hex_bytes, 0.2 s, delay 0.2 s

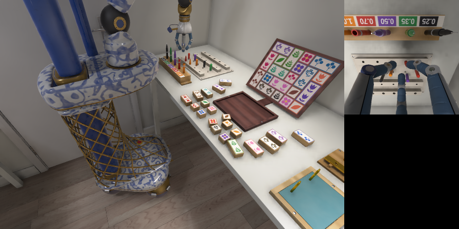R 61 395 1062, -1 100 0, 7 0 100, 27, tips 0 -21 146, 19 10 146, -19 11 146. Base. Camera 1312, -1 65 76, 100 2 0

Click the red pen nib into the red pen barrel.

7D683982D800800800CE0800800800800800800800800800800800800
